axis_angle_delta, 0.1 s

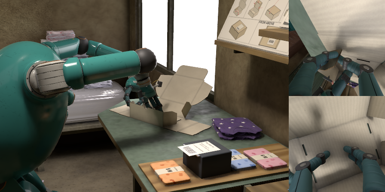R 564 58 22, 32 -2 -95, 17 -98 8, 40, tips 0 -26 145, 12 25 147, -12 38 148. L 498 148 34, -22 -61 -76, 92 14 -38, 8, tips 0 8 138, 12 -5 139, -12 -29 146. Base. Camera -74 -1456 571, 35 90 -27, 93 -36 0

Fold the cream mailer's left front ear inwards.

right position: -0.3 0.4 -1.3; rotation: 0.89 0.46 -0.02 1.9; gripper: 3.4; thumb: 0.0 -0.9 0.2; index: 0.0 0.0 0.0; middle: 0.0 -3.2 -0.7
left position: 0.2 -0.6 0.1; rotation: -0.19 0.31 0.93 2.1; gripper: 0.0; thumb: 0.0 -1.1 -0.6; index: 0.0 0.1 0.0; middle: 0.0 2.8 -1.0
base: 0.0 0.0 0.0
